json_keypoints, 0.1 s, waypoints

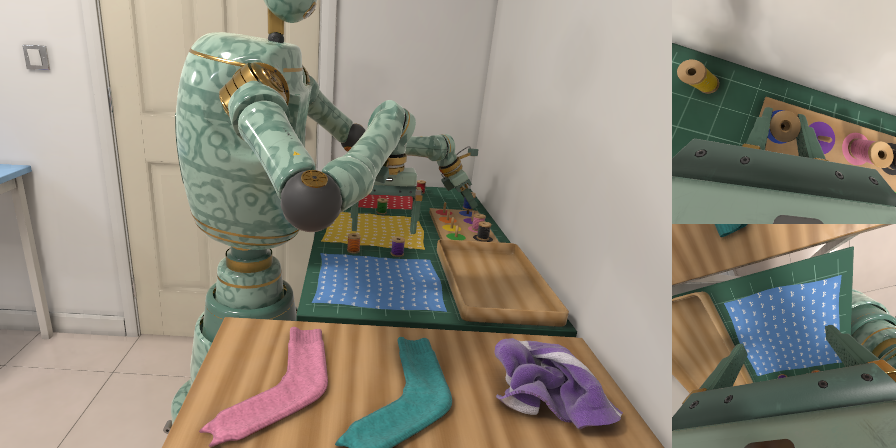R 341 -250 163, 1 0 -100, -100 0 -1, 110. L 649 283 56, 57 6 -82, 9 -100 0, 33. Base. Camera 270 -1186 521, -3 93 -36, 100 5 4
{"right": {"points": [340.0, -250.3, 283.2, 405.7, -250.0, 163.6, 275.7, -250.3, 162.8]}, "left": {"points": [580.0, 276.2, 154.2, 651.3, 256.8, 56.0, 646.4, 309.3, 56.2]}, "base": [0.0, 0.0, 0.000]}

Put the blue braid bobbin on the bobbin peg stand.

{"right": {"points": [341.0, -250.8, 283.8, 406.1, -249.8, 163.8, 276.1, -249.9, 163.8]}, "left": {"points": [580.3, 276.3, 146.3, 651.4, 258.3, 48.1, 646.8, 307.9, 48.3]}, "base": [0.7, 0.2, 0.000]}
